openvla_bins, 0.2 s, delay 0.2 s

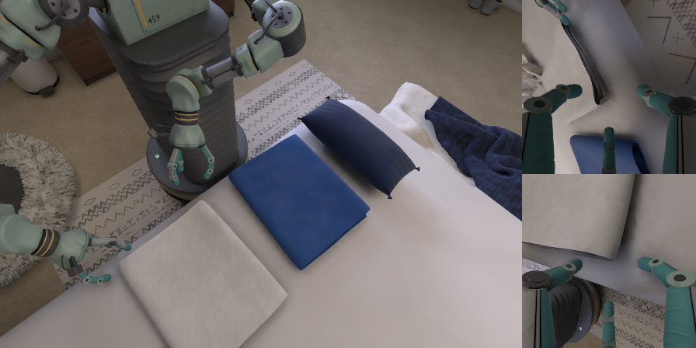R -402 222 718, 51 41 76, -81 51 27, 89, tips 0 -51 147, 48 27 147, -45 26 147. L -212 0 764, -9 91 39, -61 -36 70, 88, tips 0 52 147, 45 -26 146, -45 -26 146. Camera 778, 4 -46 -89

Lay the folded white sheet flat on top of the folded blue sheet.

136 129 118 127 149 116 165 128 128 128 128 128 128 128 128 128 128 128 128 128 128 128 158 128 128 128 128 128 128 128 128 128
